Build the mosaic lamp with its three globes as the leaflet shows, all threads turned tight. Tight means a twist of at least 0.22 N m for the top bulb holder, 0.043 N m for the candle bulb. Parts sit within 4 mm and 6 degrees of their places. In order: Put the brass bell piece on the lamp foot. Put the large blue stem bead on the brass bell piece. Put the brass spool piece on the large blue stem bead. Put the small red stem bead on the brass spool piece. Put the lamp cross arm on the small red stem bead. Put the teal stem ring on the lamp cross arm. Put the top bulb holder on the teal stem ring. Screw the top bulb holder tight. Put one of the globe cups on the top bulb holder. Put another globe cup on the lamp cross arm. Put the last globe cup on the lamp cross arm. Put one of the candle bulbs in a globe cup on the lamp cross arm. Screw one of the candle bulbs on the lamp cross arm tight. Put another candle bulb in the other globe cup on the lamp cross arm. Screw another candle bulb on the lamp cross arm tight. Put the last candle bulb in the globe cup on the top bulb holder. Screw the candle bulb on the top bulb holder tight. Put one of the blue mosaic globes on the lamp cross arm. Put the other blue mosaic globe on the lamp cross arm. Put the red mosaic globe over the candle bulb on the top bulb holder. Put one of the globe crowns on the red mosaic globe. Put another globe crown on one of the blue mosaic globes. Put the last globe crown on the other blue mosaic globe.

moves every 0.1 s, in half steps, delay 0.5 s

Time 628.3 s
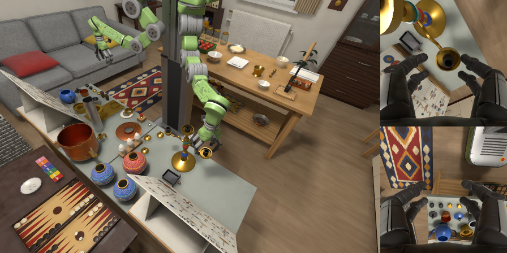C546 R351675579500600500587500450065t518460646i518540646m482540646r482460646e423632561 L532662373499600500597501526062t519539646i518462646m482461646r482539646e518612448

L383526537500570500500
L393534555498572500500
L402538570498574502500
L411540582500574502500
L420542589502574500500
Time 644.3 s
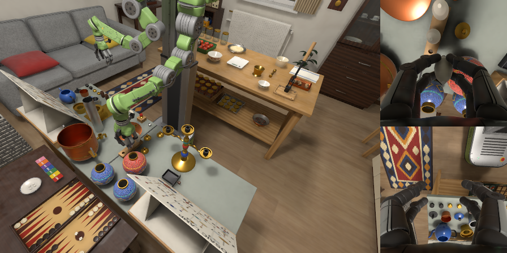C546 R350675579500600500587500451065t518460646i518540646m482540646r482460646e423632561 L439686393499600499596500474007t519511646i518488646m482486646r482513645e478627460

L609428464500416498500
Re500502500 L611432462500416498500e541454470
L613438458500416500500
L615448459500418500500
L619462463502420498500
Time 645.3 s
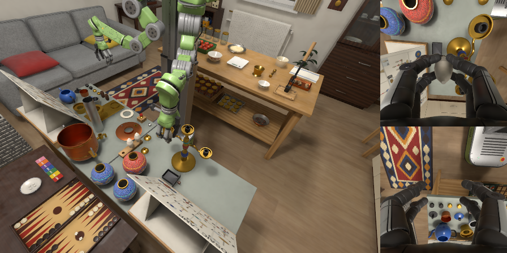C546 R350675579500600500587500451065t518460646i518540646m482540646r482460646e423632561 L496648375499600500539500592007t519511646i518488646m482486646r482513646e502610448

L579522514500470498500i501520491m501521490r501480491
L551518512500482498500i501520491m501521490r501480491
L525508508498492500500i502520491m502521490r502480491
L507502505i502520490m502521490r502480491
Li502520490m502521490r502480491
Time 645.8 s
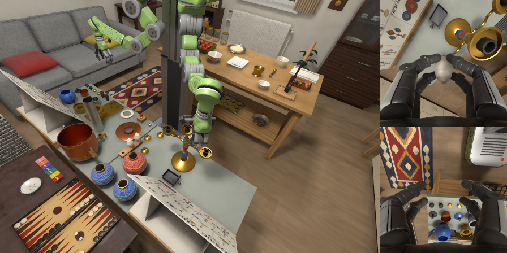C546 R351675579500600500587500451065t518460646i518540646m482540646r482460646e423632561 L526649372499600500489500599007t519511646i518488646m482486646r482513645e514611444

L499498504500500498500i502520490m502521490r502480491
Lt498487494i502520491m502521490r502480491e497460508
Li502520491m502521490r502480491
Li502520491m502521490r502480491
Li502520491m502521490r502480491
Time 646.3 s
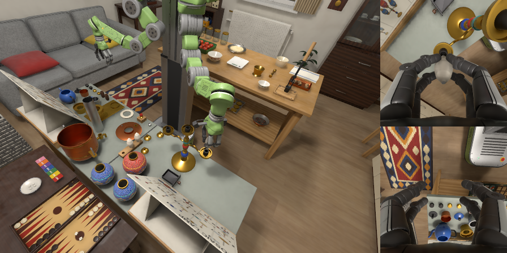C546 R351675579500600500587500451065t518460646i518540646m482540646r482460646e423632561 L535652374499600500477500597007t519511646i518488646m482486646r482513645e520615445

L498496502i502520491m502521490r502480491
Li502520491m502521490r502480491
L497496504i502520491m502521490r502480491
Li502520491m502521490r502480491
Li502520491m502521490r502480491
Li502520491m502521490r502480491
L500502502500486502500i502520491m502521490r502480491
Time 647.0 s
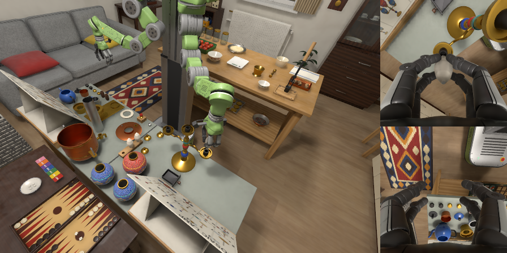C546 R351675579500600500587500451065t518460646i518540646m482540646r482460646e423632561 L535652374500600500477500597007t519511646i518488646m482486646r482513645e519614445

L500508500500464502500i502520491m502521490r502480491e502500498
Re500500500 L502512500500450502500i502520491m502521490r502480491e502496502
L500514500500450502500i502520491m502521490r502480491e502500502
L500516502500464502500i502520491m502521490r502480491e502510502
L500518502498482502500i502520491m502521490r502480491e499514504
L499516504498510500500i502520491m502521490r502480491
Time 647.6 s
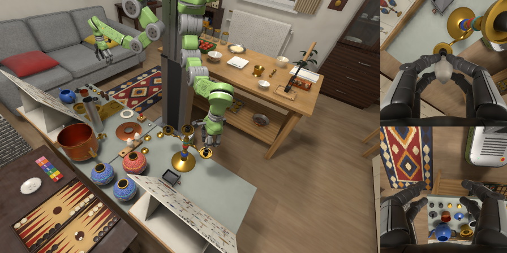C546 R351675579500600500587500451065t518460646i518540646m482540646r482460646e423632561 L535652374500600500474500597007t519511646i518488646m482486646r482513645e519615445

L500506502498544500500i502520491m502521490r502480491
L500500502500576500500i502520491m502521490r502480491
L499500504500600500500i502520491m502521490r502480491
L499500504500614500500i502520490m502521490r502480491
L497500504500618500500i502520490m502521490r502480491
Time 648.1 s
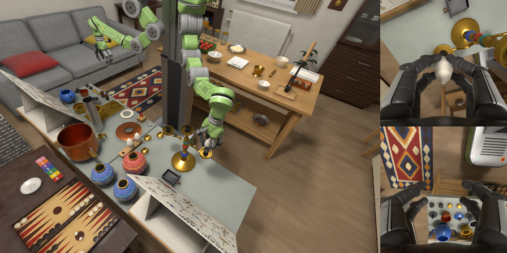C546 R351675579500600500587500451065t518460646i518540646m482540646r482460646e423632561 L535656373498600500443499582007t519511646i518488646m482486646r482513645e520616446

L497500504500618500500i502520490m502521490r502480491
L497500504500618500500i502520491m502521490r502480491
L499500504500618500500i502519491m502521490r502480491
L499500504500618500500i502519491m502521490r502480491
L499500504500618500500i502519491m502521490r502480491
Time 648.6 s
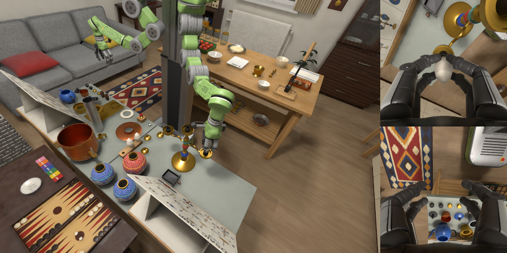C546 R351675579500600500587500451065t518460646i518540646m482540646r482460646e423632561 L535657374498600500509500600007t519511646i518488646m482486646r482513645e519613447

L499500504500618500500i502519491m502521490r502480491
L499500506500618500500i502519491m502521490r502480491
L499500506500618500500i502519491m502521490r502480491e498496502
L499500506500616500500i502519491m502521490r502480491
L499500506500618500500i502519491m502521490r502480491e498502502
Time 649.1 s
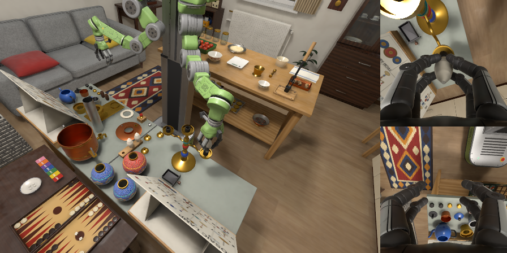C546 R351675579500600500587500451065t518460646i518540646m482540646r482460646e423632561 L535657374500600501591500540007t519511646i518488646m482486646r482514645e519608447

L499500504500618500500i502519491m502520490r502480491e498504500
Re500500500 L499500504500618498500i502519491m502520490r502480491e500510500
L499500504500618498500i502519491m502520491r502480491
L499500504500618500500i502519491m502520491r502480491
L501500504500618500500i502519491m502520491r502480491
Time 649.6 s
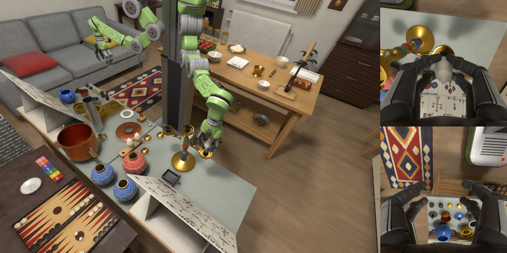C546 R351675579500600500587500451065t518460646i518540646m482540646r482460646e423632561 L535658374501600500573499432007t519511646i518488646m482487646r482514646e518605449

L501500504500618500500i502519491m502520491r502480491
L501500504500608500500i502519491m502520491r502480491
L501500504500590500500i502519491m502520491r502480491
L501500504500562500500t499493497i501510496m501511496r501489496
L501500504500532500500t500501500i500501500m500501500r500499500
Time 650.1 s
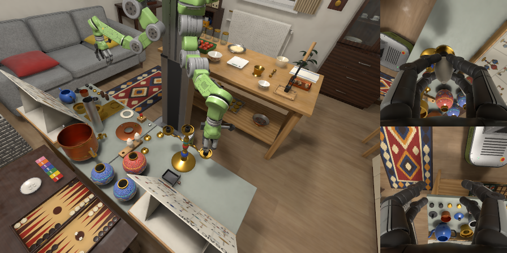C546 R351675579500600500587500451065t518460646i518540646m482540646r482460646e423632561 L535658374502600499486499401007t519511646i518488646m482487645r482514645e518605449

Li500499500m500499500r500501500
Lt500501500i500498500m500498500r500501500
Lt500501500i500498500m500498500r500501500
L499500504t499502500i500497500m500497500r500502500
L499500504500484500500t499510500i500491500m500491500r500508500
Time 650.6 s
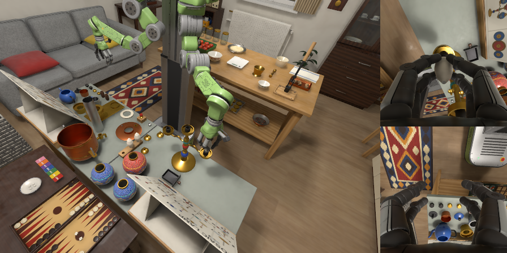C546 R351675579500600500587500451065t518460646i518540646m482540646r482460646e423632561 L535658374500600498416499446008t519512646i518488646m482486646r482514646e518601450

L499500504500456500500t499511500i500489500m500490500r500510500
L500498502500426500500t499510500m500494501
L500496502500402498500t500502500i500497501m500499501r500502501
L498496502500390500500r500498500
L498498502500386500500m500501500r500498500
L500498502500386500500t500499500i500501500
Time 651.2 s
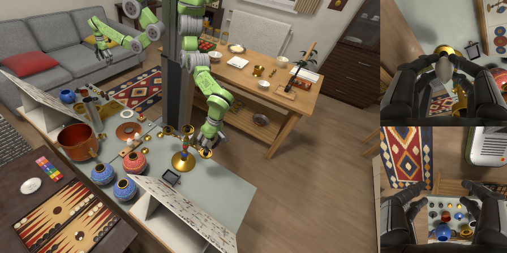C546 R351675579500600500587500451065t518460646i518540646m482540646r482460646e423632561 L535658374500600499415499447018t519517646i518483646m482482646r482519646e518601450

L500498502500386500500
L500498502500386500500
L500498502500386500500
L500496502500386500500
L502498502500386500500
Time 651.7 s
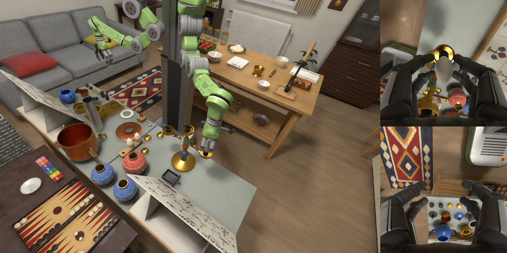C546 R351675579500600500587500451065t518460646i518540646m482540646r482460646e423632561 L535658374501600499484500401033t518524646i518476647m482476647r482524646e518606449

L502498502500386500500
L499498504502386500500
L500496502502386500500
L500498502500388500500
L502498502500388500500
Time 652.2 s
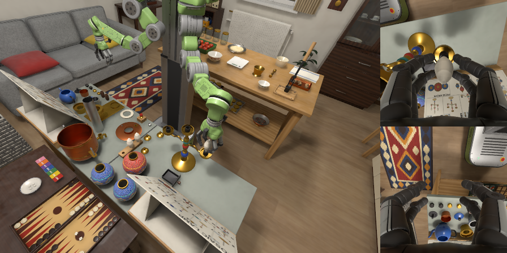C546 R351675579500600500587500451065t518460646i518540646m482540646r482460646e423632561 L535658374501600501583499444032t518524646i518476647m482477647r482524646e519612447

L501498504500386500500e502506500
L499498504500386500500e502498502
L499498504500386500500
L500498502500386500500e502508498
L500498502500386500500e500502500
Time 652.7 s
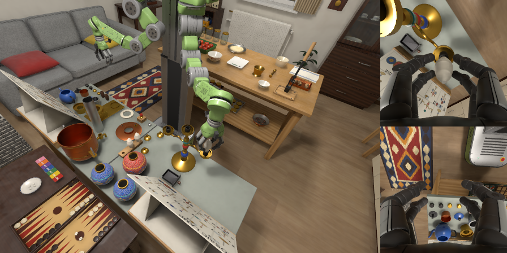C546 R351675579500600500587500451065t518460646i518540646m482540646r482460646e423632561 L535658374500600502595500532032t518524646i518476647m482477647r482524646e519616445

L499498504500386500500e500502502
L499498504500386500500e499506504
L500498502498396500500
L500496502498412500500
L500498502500442500500t500495500i500505500m500505500r500495500
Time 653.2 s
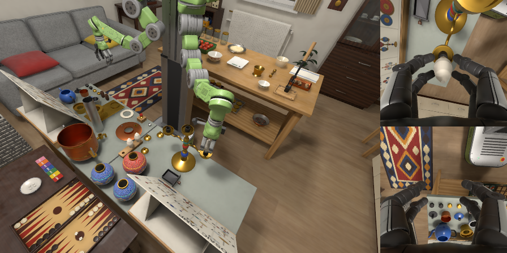C546 R351675579500600500587500451065t518460646i518540646m482540646r482460646e423632561 L535658374498600501521499598032t518524646i518476647m482477647r482524646e520618445

L500498502500478500500t500490500r500490500
Lt500495500i500505500m500505500r500496500
Lt500495500i500505500m500505500r500495500
L499498504500502500500t500499499i500502499m500502499r500498499
Lt500493498i500509497m500509497r500491497
